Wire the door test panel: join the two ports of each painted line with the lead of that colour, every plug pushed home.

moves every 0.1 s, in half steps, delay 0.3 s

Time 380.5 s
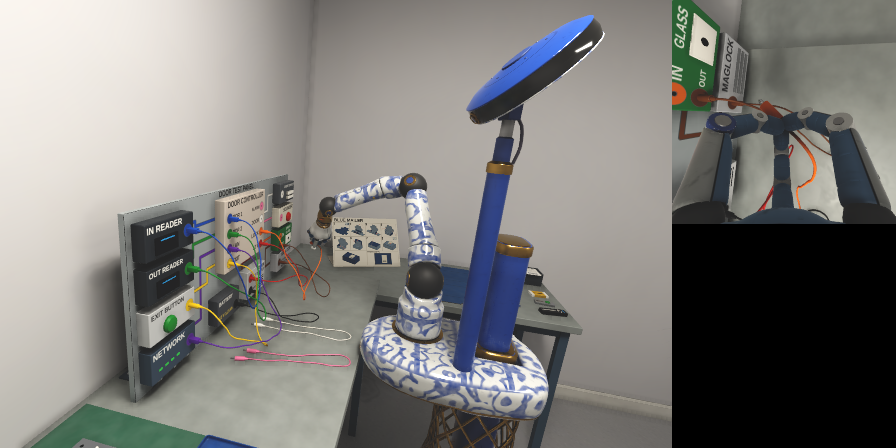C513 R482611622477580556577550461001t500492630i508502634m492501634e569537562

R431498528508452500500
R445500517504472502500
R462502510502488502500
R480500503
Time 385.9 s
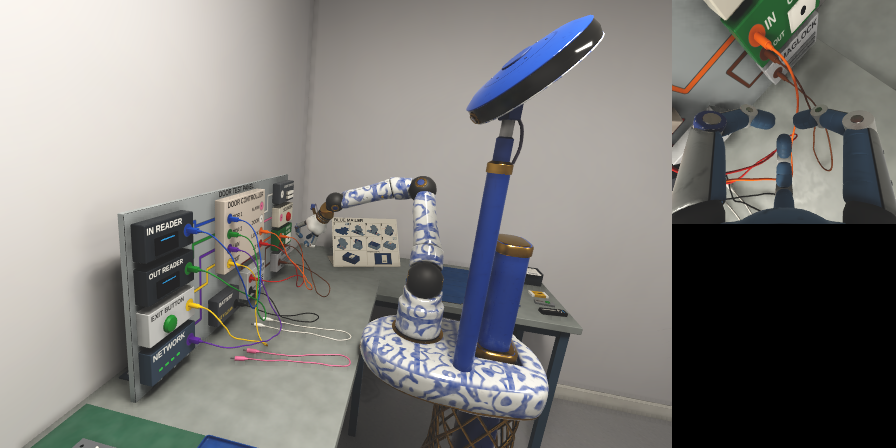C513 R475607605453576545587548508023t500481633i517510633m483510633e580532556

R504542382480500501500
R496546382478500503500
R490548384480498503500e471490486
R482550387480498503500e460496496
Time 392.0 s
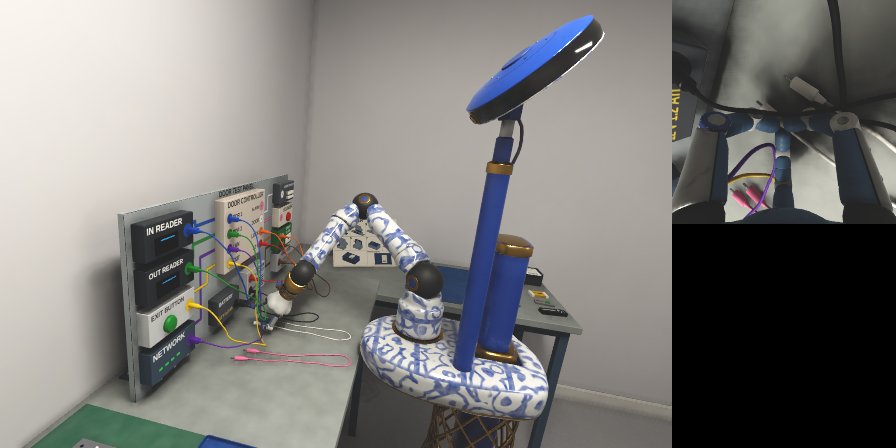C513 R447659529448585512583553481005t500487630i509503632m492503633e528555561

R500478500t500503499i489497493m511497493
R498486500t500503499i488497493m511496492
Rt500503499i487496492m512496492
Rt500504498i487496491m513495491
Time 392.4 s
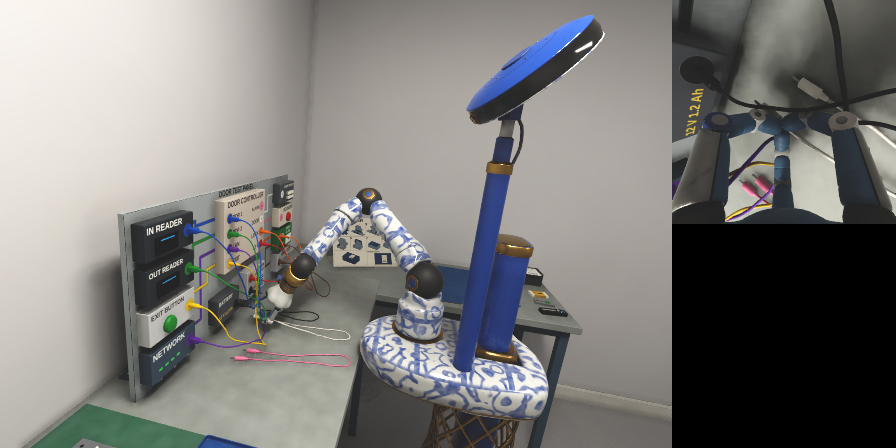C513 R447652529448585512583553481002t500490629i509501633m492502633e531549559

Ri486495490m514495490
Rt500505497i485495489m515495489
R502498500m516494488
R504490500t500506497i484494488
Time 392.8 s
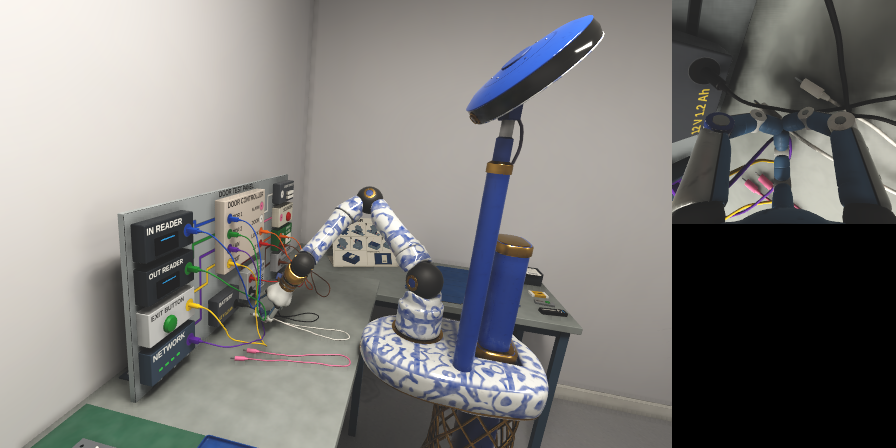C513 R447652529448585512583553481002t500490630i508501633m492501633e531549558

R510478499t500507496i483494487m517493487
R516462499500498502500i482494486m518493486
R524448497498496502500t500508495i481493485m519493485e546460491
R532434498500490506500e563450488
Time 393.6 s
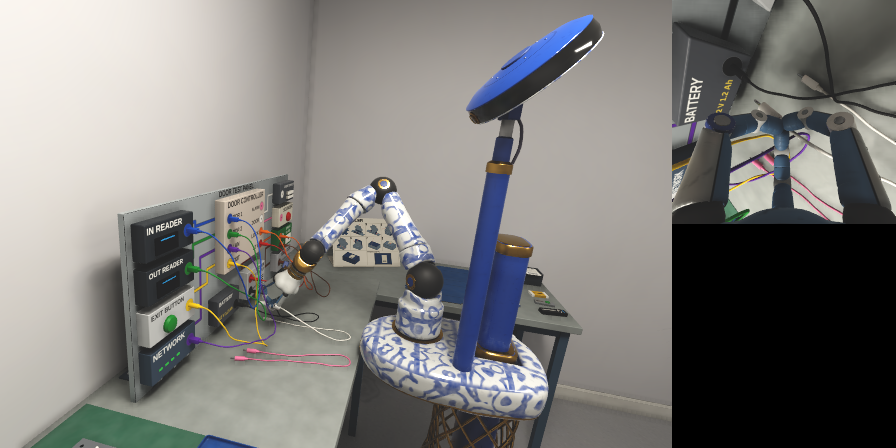C513 R455636528443582509581557487001t500491630i508501634m492501634e547536555

R550402501499476516500t500511492i477491479m523490479e632488495
R548400503499476516500e634544563
R544394506497476518500t500512491i476490477m524490477
R542392506495476518500m525489477
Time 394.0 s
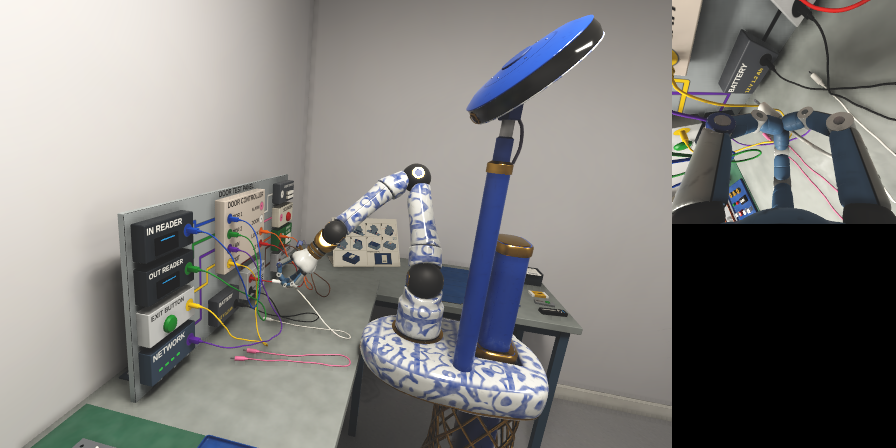C513 R466615528434575500575566501001t500491630i508501634m492501634e574525547

R540392504495476518500t500513491i475490477
R538392504495476516500
R534392506495476516500t500513490m525489476
R530392504495476516500i475489476
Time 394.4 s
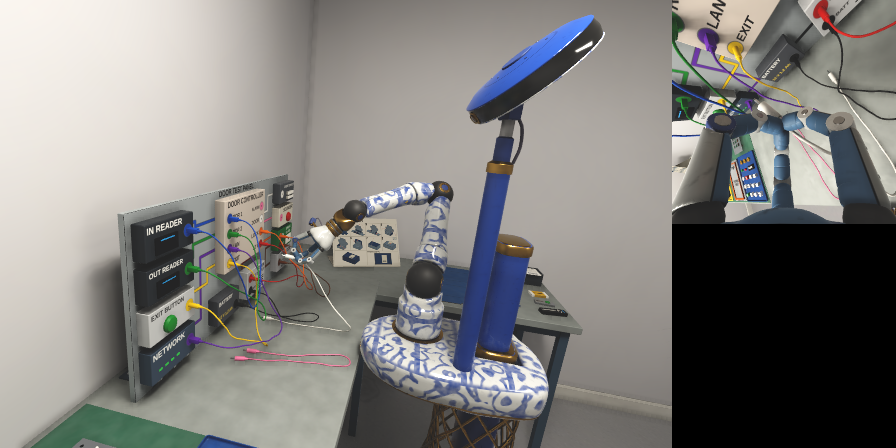C513 R475592528426566487565575512001t500491631i508501634m492501634e597545566

R526390505493476516500
R520390505493474514500
R518390505493474514500e469532526
R514390505491476517500e465520520
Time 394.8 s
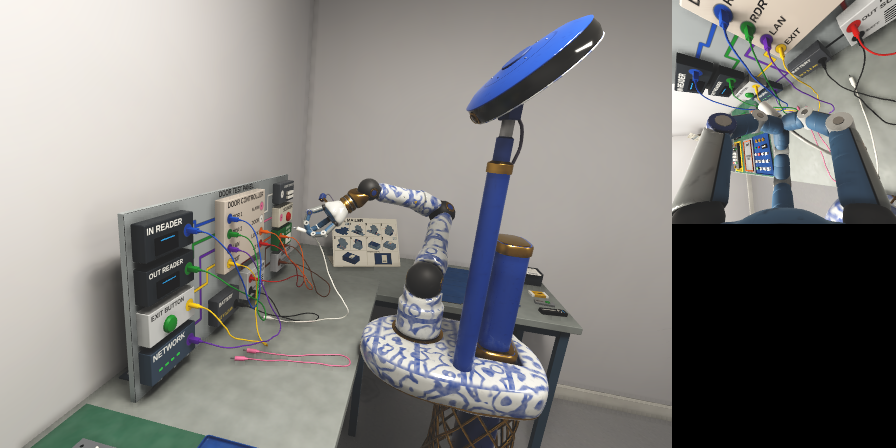C513 R481568529422556472552583519000t500491631i508501634m492501634e601561575

R512388505489476517500
R508388506489476515500
R506390504491478515500
R504390502491478515500
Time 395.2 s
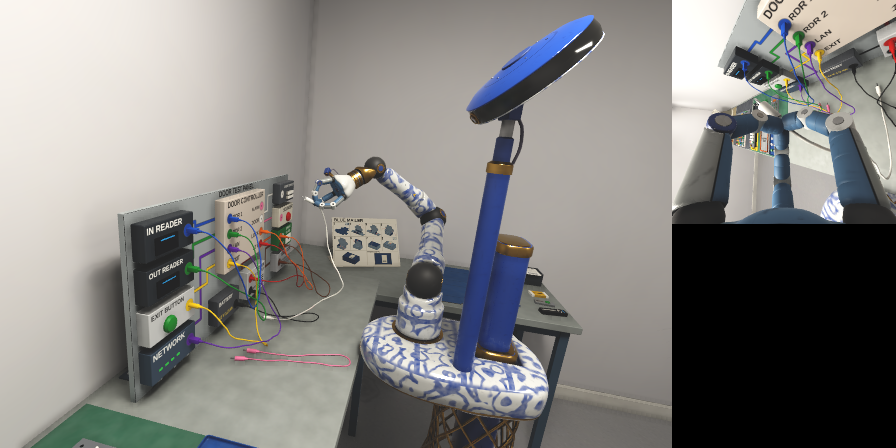C513 R485544529423545455539589523000t500491631i508501634m492501634e593566580

R502390504489478513500
R500390506487478513500e435470492
R500390502489478513500e443458481
R500392502492486508500e450442467
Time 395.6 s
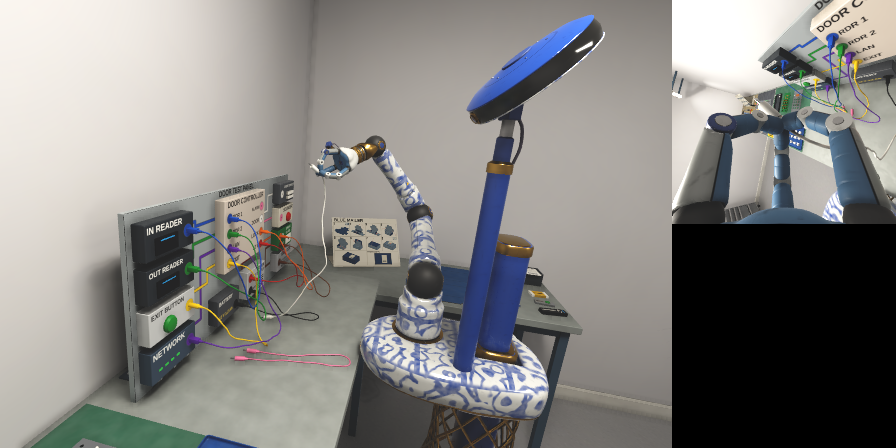C513 R487519529428534439526594522000t500491631i508501634m492501634e580562581

R498396500494492504500e458434456
R498410498
R498428500498500502500
R498452500
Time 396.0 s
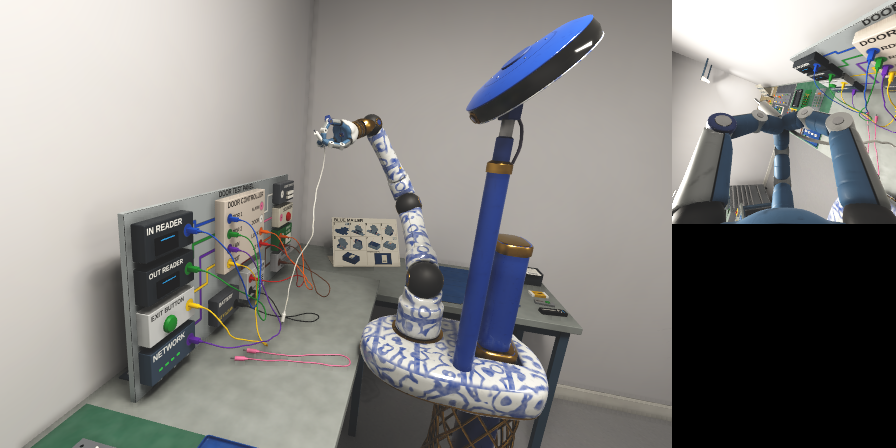C513 R487496529434527429518596519000t500491631i508501634m492501634e568550574

R500472500
hold
hold
hold
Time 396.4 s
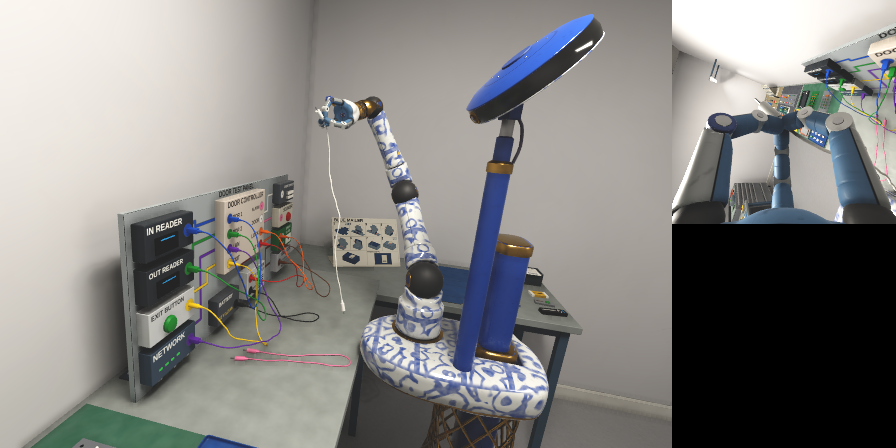C513 R487484529435526429518597519000t500491631i508501634m492501634e563541566

hold
R500498500
hold
hold
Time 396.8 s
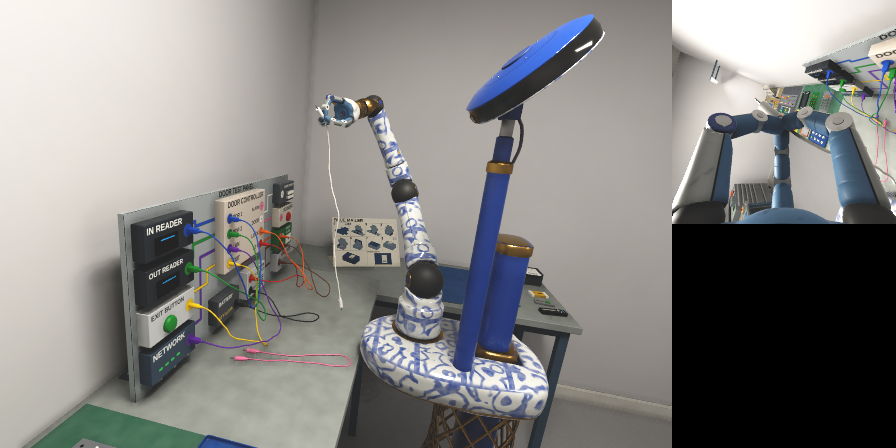C513 R487484529434525429518597518000t500491631i508501634m492501634e563541566

hold
hold
hold
hold
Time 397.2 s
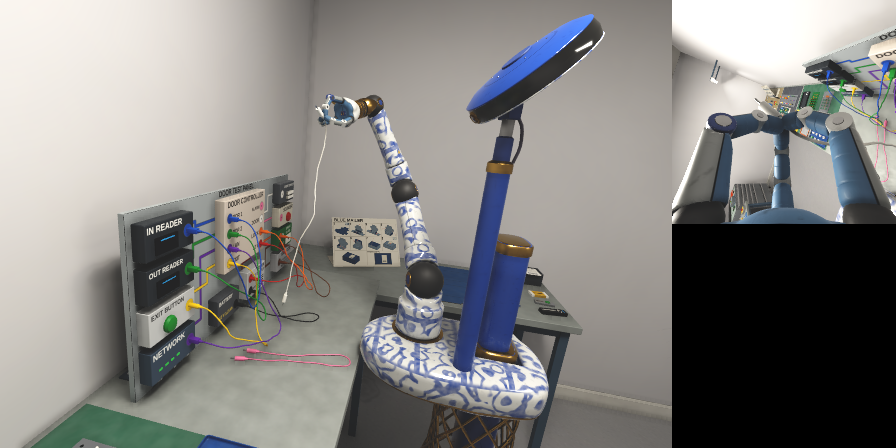C513 R487484529434525429518597518000t500491631i508501634m492501634e563541566

hold
hold
hold
hold
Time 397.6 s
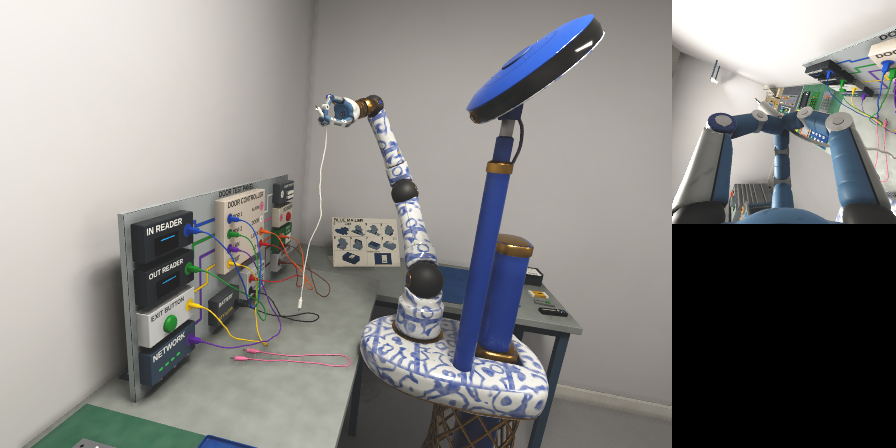C513 R487484529434525429518597518000t500491631i508501634m492501634e563541566

hold
hold
hold
hold
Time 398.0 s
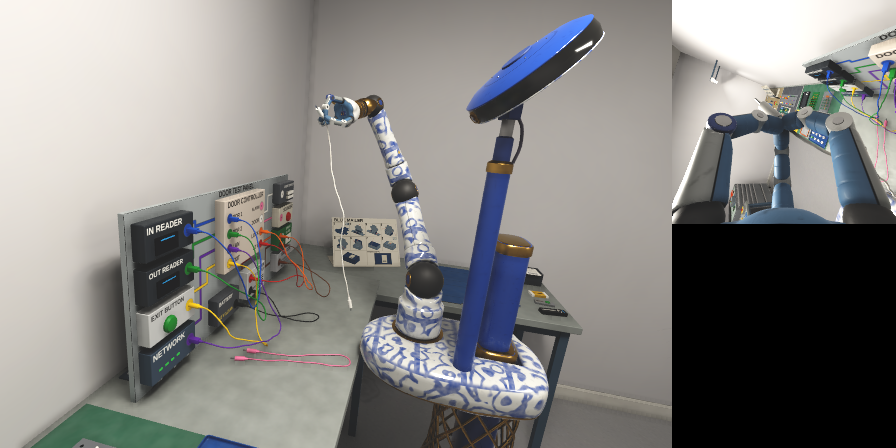C513 R487484529434525429518597518000t500491631i508501634m492501634e563541566

hold
hold
hold
hold
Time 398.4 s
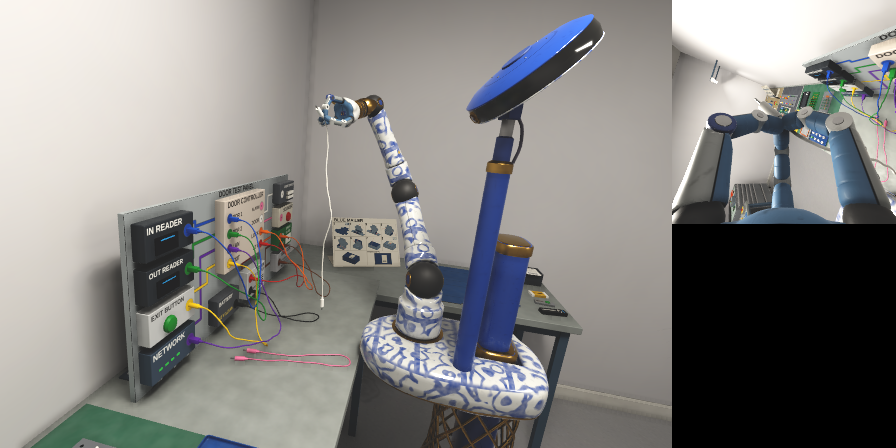C513 R487484529434525429518597518000t500491631i508501634m492501634e563541566

hold
hold
hold
hold
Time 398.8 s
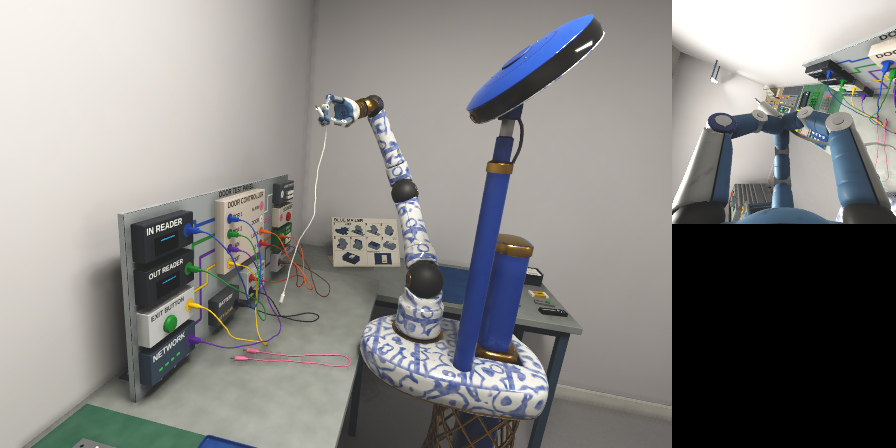C513 R487484529434525429518597518000t500491631i508501634m492501634e563541566

hold
hold
hold
hold
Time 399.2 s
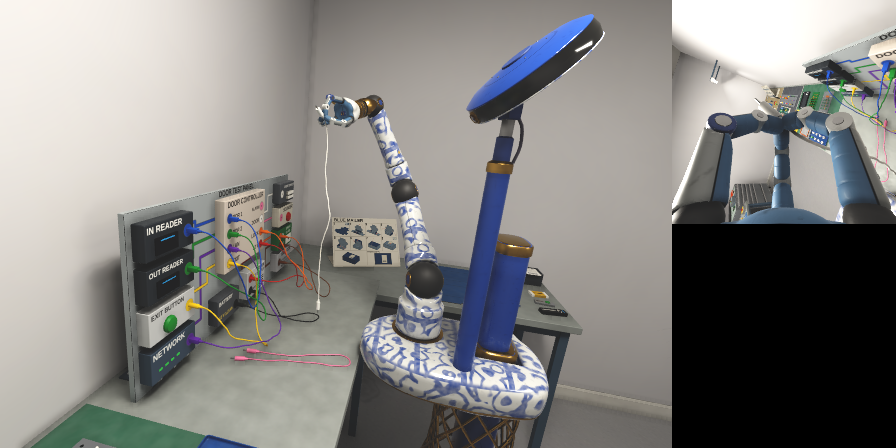C513 R487484529434525429518597518000t500491631i508501634m492501634e563541566

hold
hold
hold
hold
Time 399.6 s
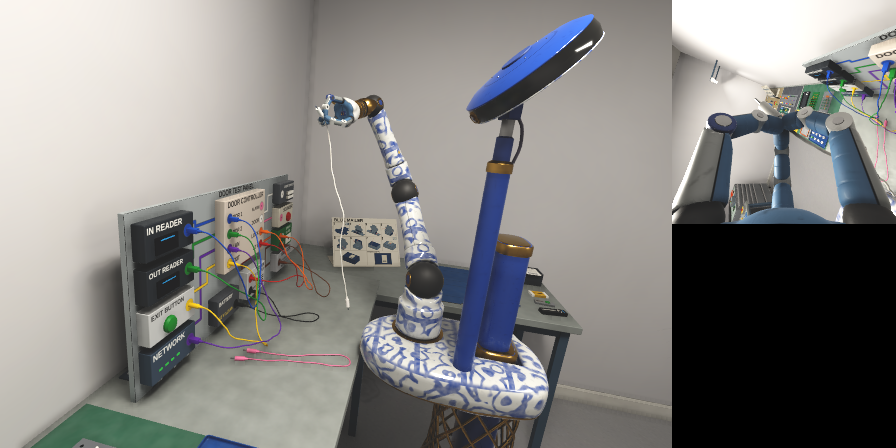C513 R487484529434525429518597518000t500491631i508501634m492501634e563541566

hold
hold
hold
hold
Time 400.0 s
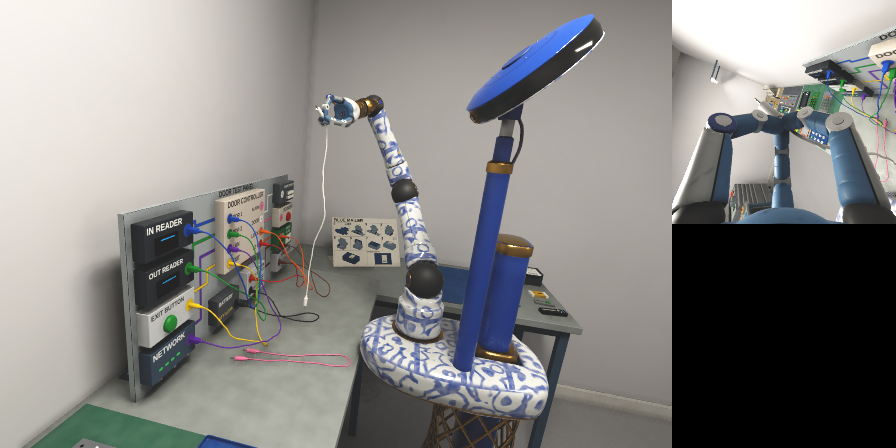C513 R487484529434525429518597518000t500491631i508501634m492501634e563541566

hold
hold
hold
hold
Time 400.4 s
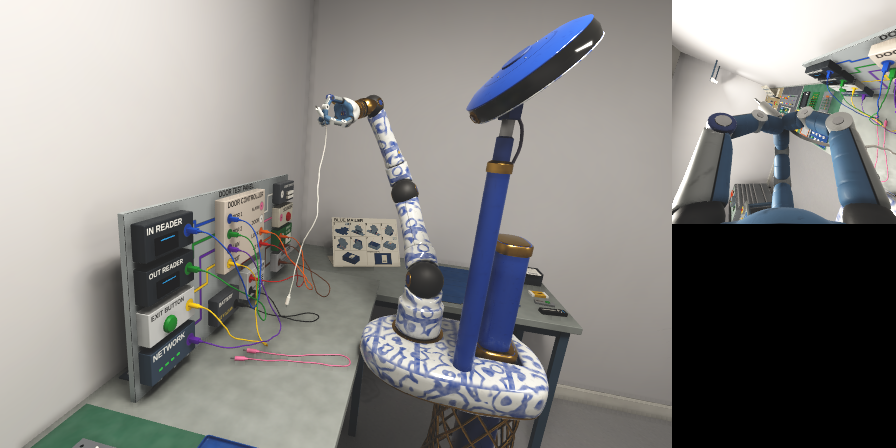C513 R487484529434525429518597518000t500491631i508501634m492501634e563541566

hold
hold
hold
hold
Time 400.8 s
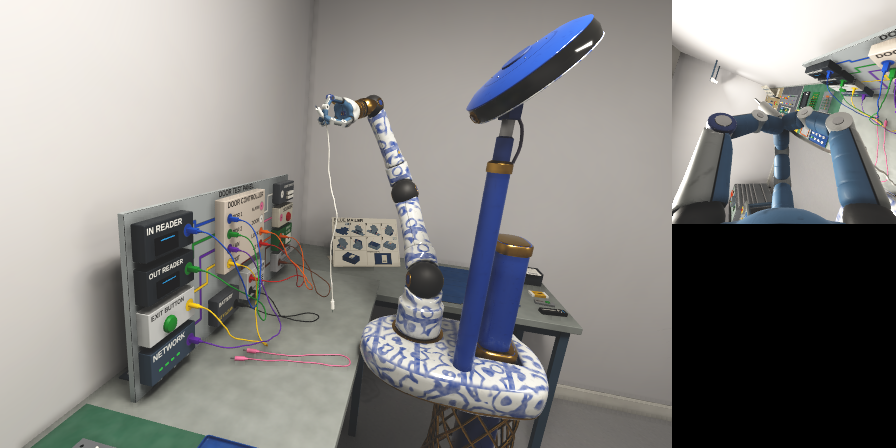C513 R487484529434525429518597518000t500491631i508501634m492501634e563541566

hold
hold
hold
hold
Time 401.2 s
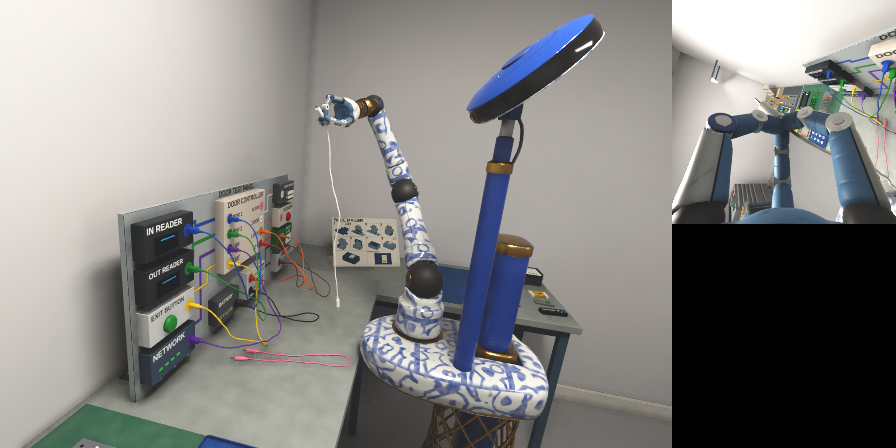C513 R487484529434525429518597518000t500491631i508501634m492501634e563541566

hold
hold
hold
hold
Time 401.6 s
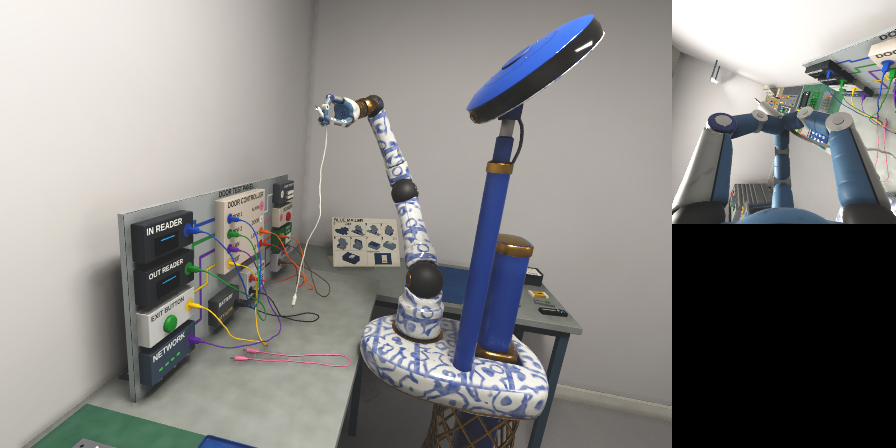C513 R487484529434525429518597518000t500491631i508501634m492501634e563541566

hold
hold
hold
hold
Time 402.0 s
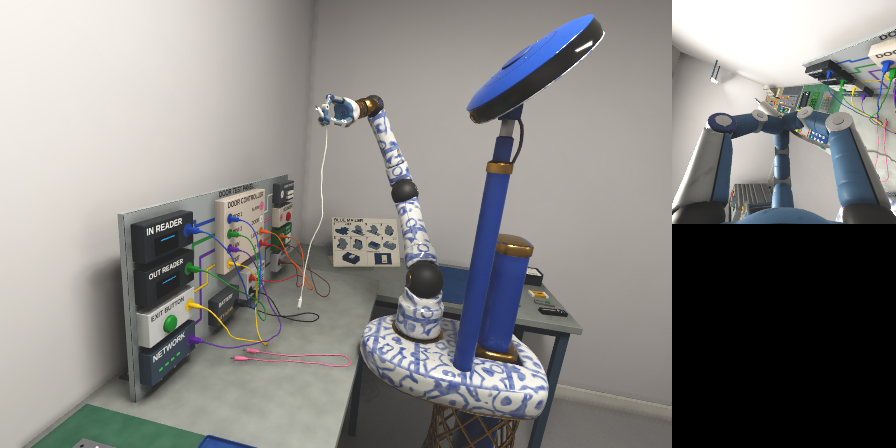C513 R487484529434525429518597518000t500491631i508501634m492501634e563541566

hold
hold
hold
hold
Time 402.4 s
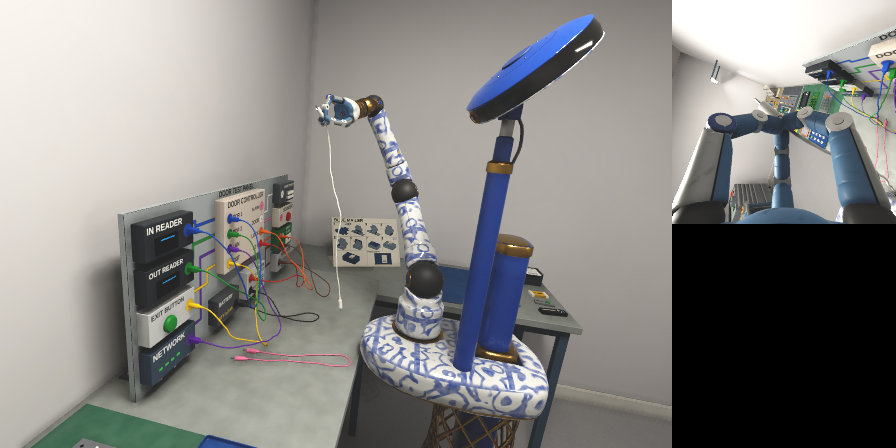C513 R487484529434525429518597518000t500491631i508501634m492501634e563541566

hold
hold
hold
hold
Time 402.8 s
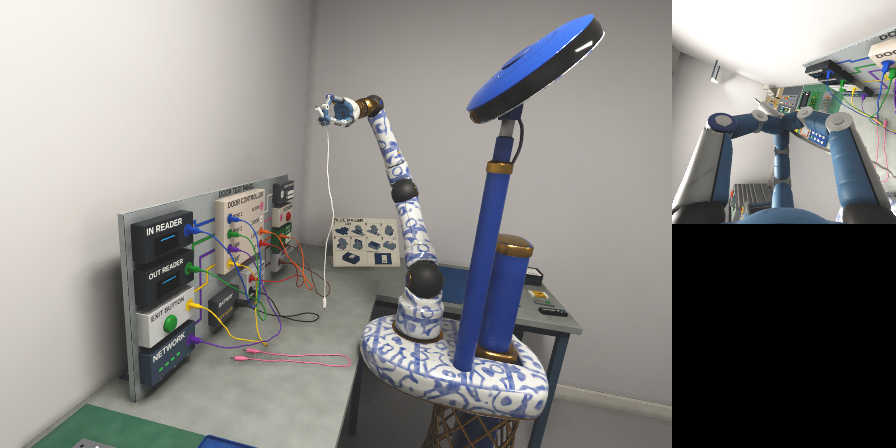C513 R487484529434525429518597518000t500491631i508501634m492501634e563541566

hold
R502500508500504500500
R509502520500506502500
R520504537498512502500
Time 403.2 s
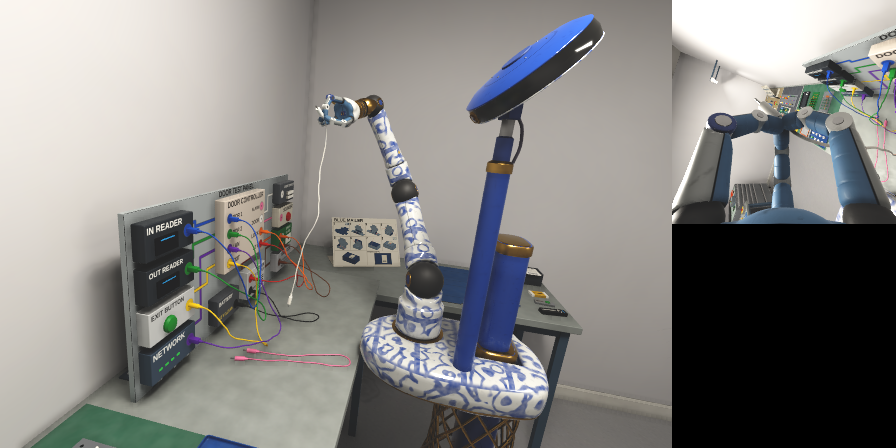C513 R487484529434525429518597518000t500491631i508501634m492501634e563541566

R529506554496518502500e555512513
R540506572496524504500e575514512
R547506586496528506500t500510492i478492481m522491481e583516509
R551508593496530506500t500509493i480492483m520492483e583518507
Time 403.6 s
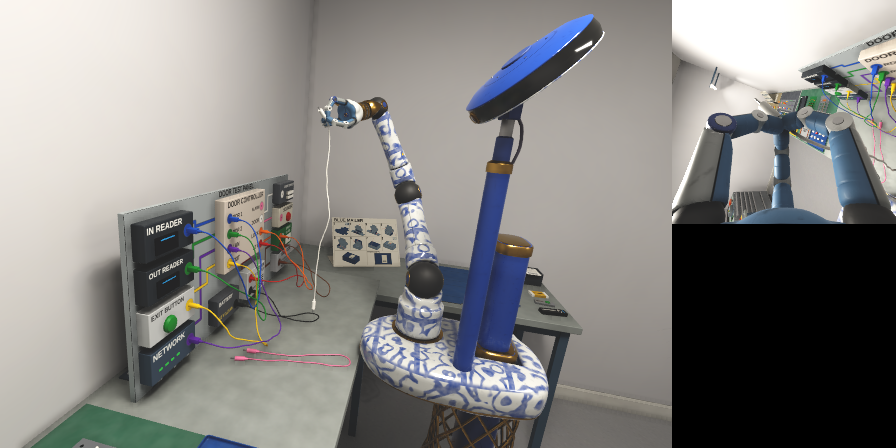C513 R490485537428524435518597515000t500491631i508501634m492501634e571543569

R551508595496530506500e576520502
R553506595496532506500e570520498
R553506595496532506500e564518496
R551506593498532506500
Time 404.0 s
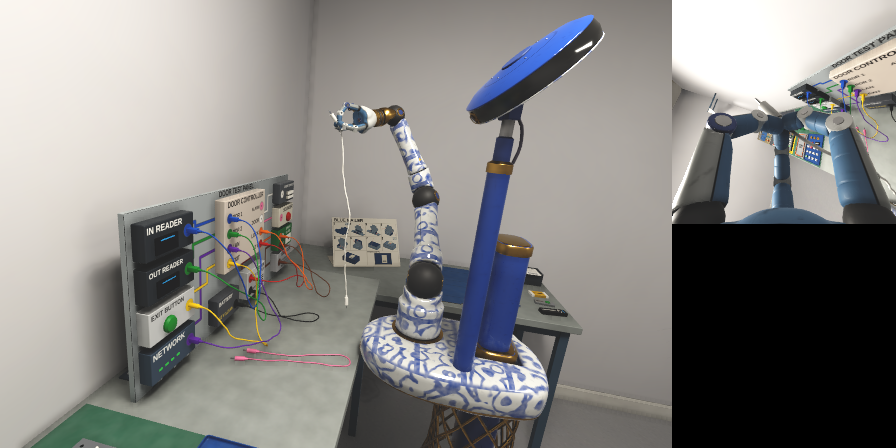C513 R500486557414518452515598509001t500491631i508501634m492501634e588547570

R549506593498532506500
R549506593498532508500t500510493i479492482m521491482
R551506593498532508500t500509493i480492483m520492483
R549506589500532506500
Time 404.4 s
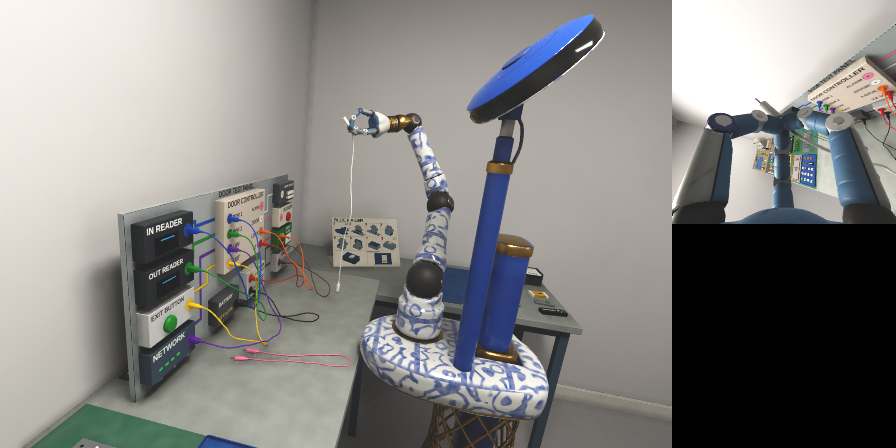C513 R511488578405512473512599503001t500491631i508501634m492501634e600551570

R545506584500530506500t500511492i478491481m522491481
R540506578500528506500t500512491i476490478m524490478
R538506574500526506500i477491479m523490479
R534508568500524506500t500510493i479492482m521491482
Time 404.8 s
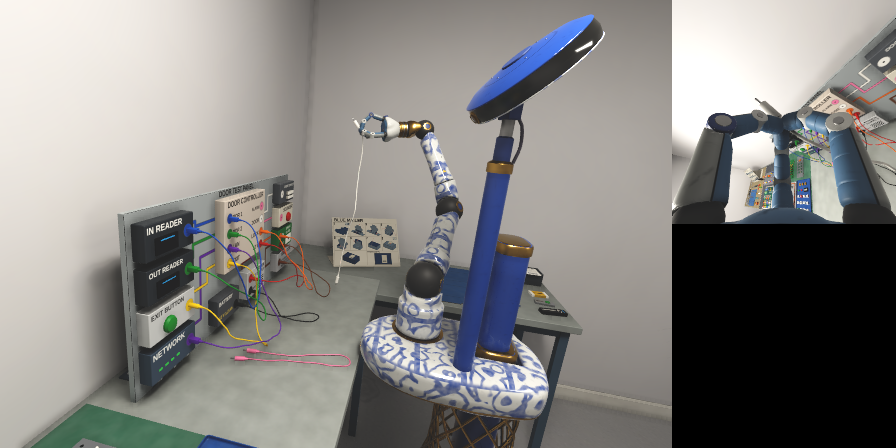C513 R522489599400507495507600501001t500491631i508501634m492501634e608555568

R527510563500522506500t500509493i479492483m520492483e522510493
R517518551500522504500
R504526534500520504500
R486528503500512502500
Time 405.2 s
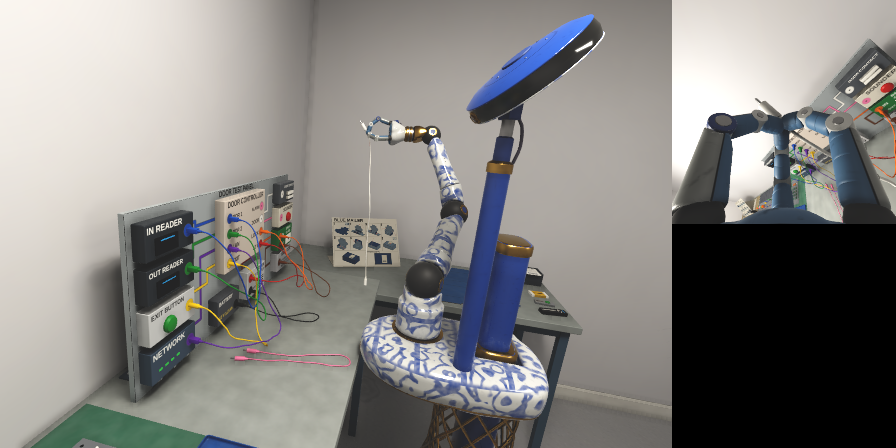C513 R529490614401502513502600500000t500491631i508501635m492501634e612558568

R471526476500506500500i480492483
R462524460
R460526456
R460528456
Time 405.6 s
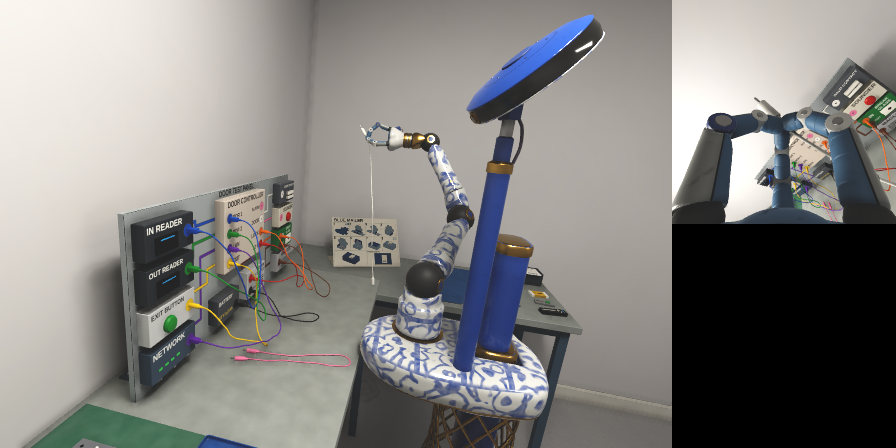C513 R527496617403500523500600500000t500491631i508501634m493501634e619562566

R455530452
R453532448
R451532447
R447534445e515486477
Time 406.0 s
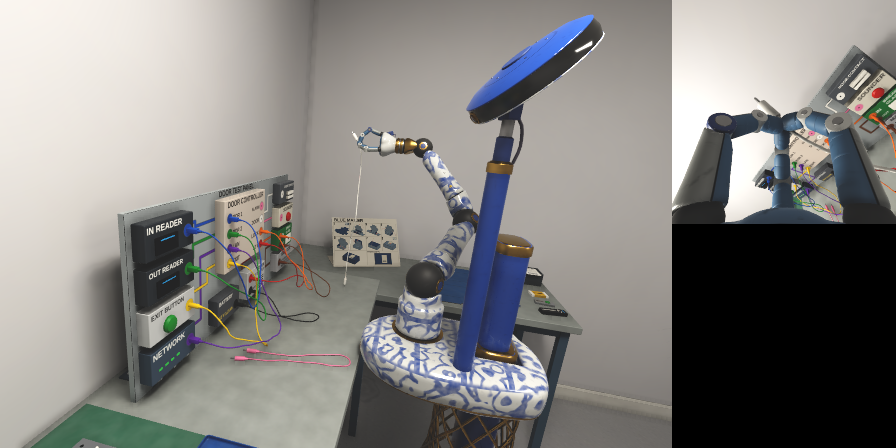C513 R517502607403500523500600500000t500491631i508501634m493501634e623564563

R443536441e514476471
R440538435497500490500
R438540431495500480500t500510493i479492482m521491482
R432542426494500472500t500512491i477491479m523490479
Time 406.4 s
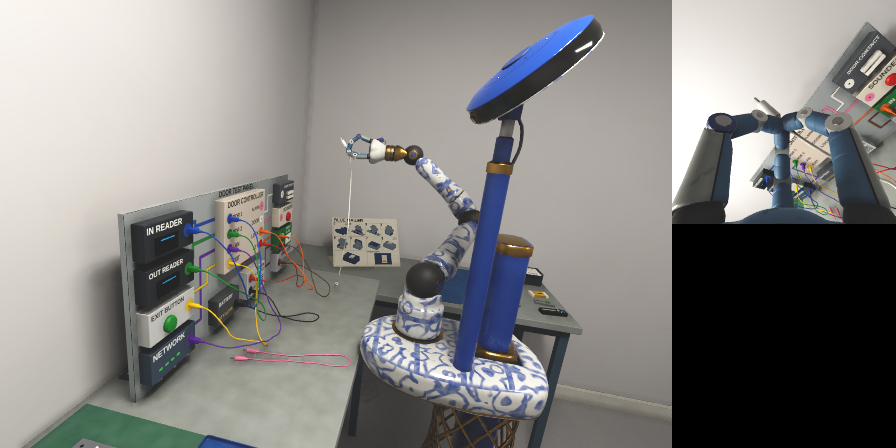C513 R508509597403500523500600500000t500491631i508501634m493501634e626562560

R428544424492500468500t500510493i479492482m521491482
R426552424492502466500t500512491i477491479m523490479
R428564426492502464500t500513490i476490477m524489477e446426457
R441584439490500462500t500514489i475489475m525488475e446440467
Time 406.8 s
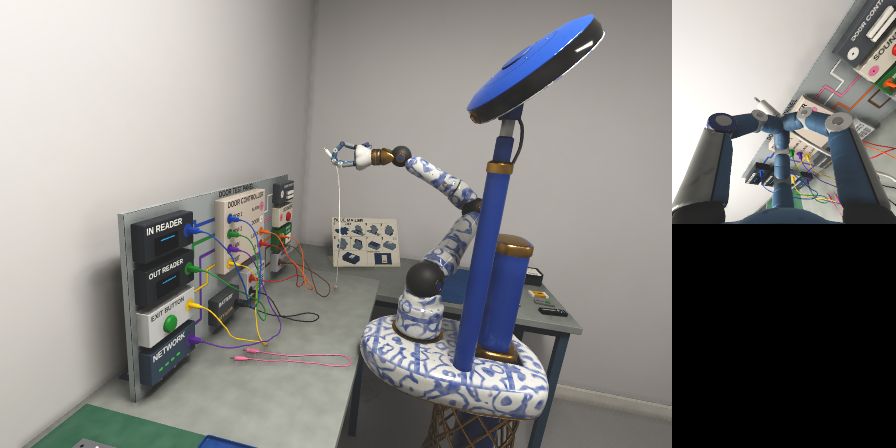C513 R492520579405519523519598496000t500491631i508501634m493501634e622546550

R454602458490500462500
R467614484490502464500
R472620502490502464500e450478505
R469620518490500464500e437478512
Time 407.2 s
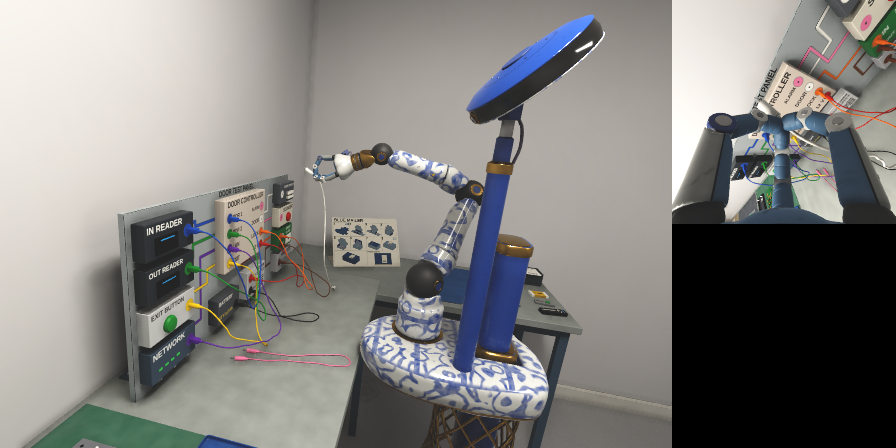C513 R479539567414546523544589489000t500491631i508501634m493501634e611533543

R460614530490500464500
R438598539490502462500
R418580541492502464500
R408554533494502472500
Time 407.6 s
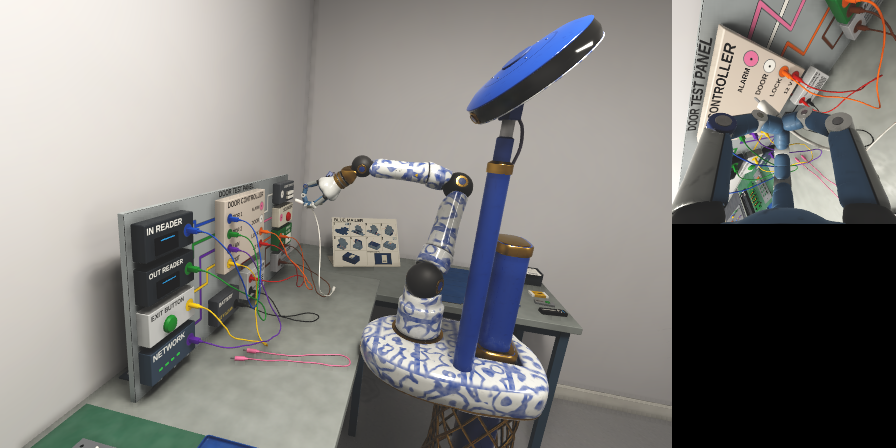C513 R472566570429568519565573482000t500491631i508501634m493501634e597529546

R411530527495502480500
R433512518497502490500
R457504510
R482498505
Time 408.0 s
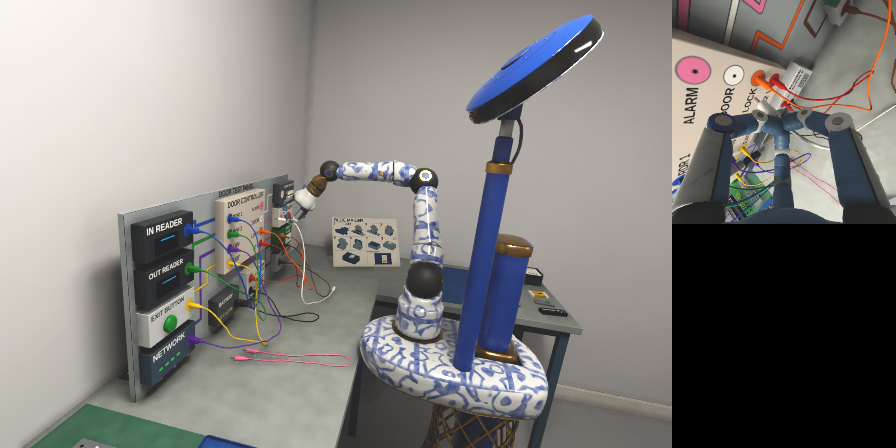C513 R455579577446583515579556477000t500491631i508501634m493501634e569530554

R494498502502500500500t500513490i476490478m524489478
R498500502t500510493i480492483m520491483
hold
R500500500500500502500
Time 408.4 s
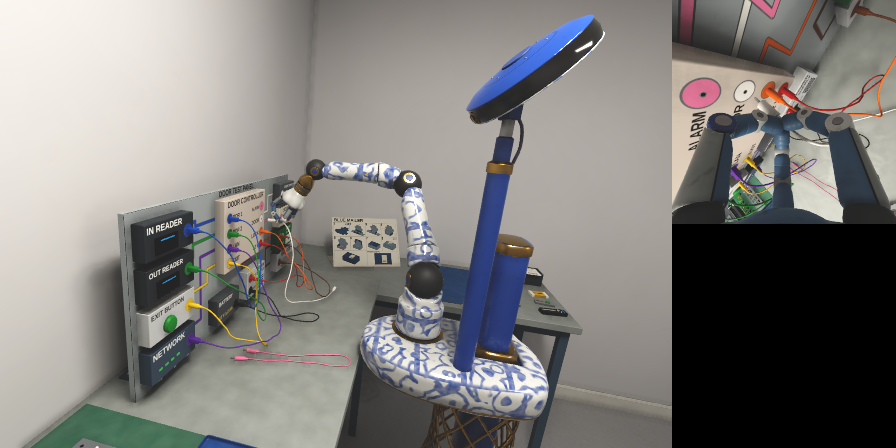C513 R449579578447583515580555477000t500491631i508501635m493501635e562532556

hold
hold
hold
hold
